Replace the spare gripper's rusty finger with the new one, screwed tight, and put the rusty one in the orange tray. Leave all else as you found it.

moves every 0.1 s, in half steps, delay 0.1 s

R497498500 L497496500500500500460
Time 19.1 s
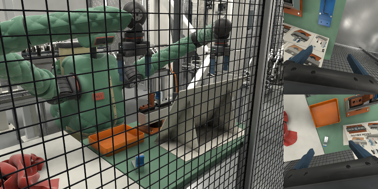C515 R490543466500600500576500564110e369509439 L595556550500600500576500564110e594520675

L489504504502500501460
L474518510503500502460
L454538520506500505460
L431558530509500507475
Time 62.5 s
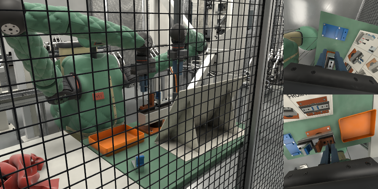C515 R499569515500600499430500429004e392487454 L545561567500600500564500423026e598532677

R499500507502382501500e531568453
R498500506502380501500
R497498508502384501500e531566460
R494498508500382500500e530562465
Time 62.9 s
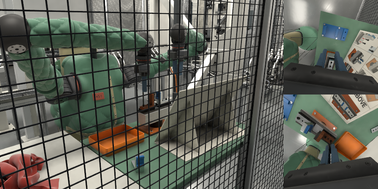C515 R500569516500600500512500401004e397500445 L545561567500600500564500423026e598532677

R494498508500382500500e527560468
R492498507500382500500e527566468
R492500504502384501500e526566470
R492500504502384501500e524562473
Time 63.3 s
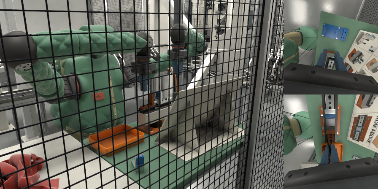C515 R499569518500600499585500447004e402512438 L545561567500600500564500423026e598532677

R490500503502382501500e524566473
R489500501501382498500e521568476
R488498499503386500500e520568477
R491498498502390501500e522562482
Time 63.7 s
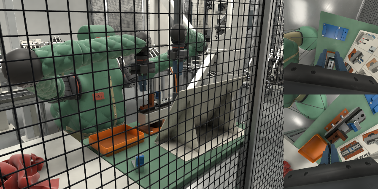C515 R497569518501600500595499532004e406525433 L545561567500600500564500423026e598532677

R494500498500390503500e523560483
R492500497500388500500
R492500497500388500500e522566484
R495496496502432501500e513536493
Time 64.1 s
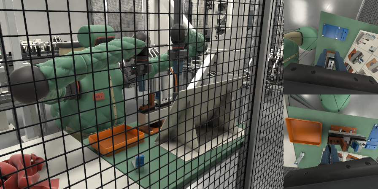C515 R496569517501600500540500592004e410537429 L545561567500600500564500423026e598532677

R496490502500492503500
R496490505499550502500
R498492506500590500500e488462509
R501496506500608500500e480450510
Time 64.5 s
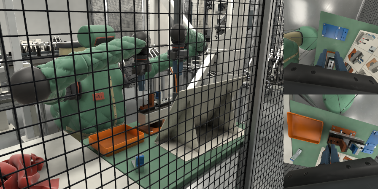C515 R496568517500600500545500589004e411538429 L545561567500600500564500423026e598532677

R502496504500612500500
R505496504500612500500e485452513
R504496501501614498500
R503496500500616497500e483450519
